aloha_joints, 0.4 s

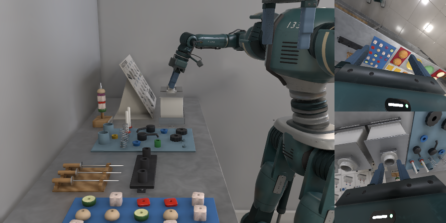R joints 113 109 -113 125 -107 75 -151, 342 -474 1048, 35 -7 -93, 19 98 0, 36. L joints 149 67 -116 106 119 -112 39, 351 348 1294, 0 0 -100, 0 100 0, 110. Torso joints 493. Base. Camera 763 942 1341, -26 -93 -27, -96 27 0
[2.603, 1.174, -2.027, 1.847, 2.082, -1.955, 0.687, 1.00, 1.972, 1.902, -1.972, 2.177, -1.864, 1.306, -2.635, 0.32, 0.493, 0.000, 0.000, 0.000]

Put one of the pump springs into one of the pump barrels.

[2.602, 1.173, -2.027, 1.845, 2.081, -1.954, 0.686, 1.00, 1.975, 1.809, -1.949, 2.163, -1.839, 1.353, -2.529, 0.32, 0.493, 0.000, 0.000, 0.000]
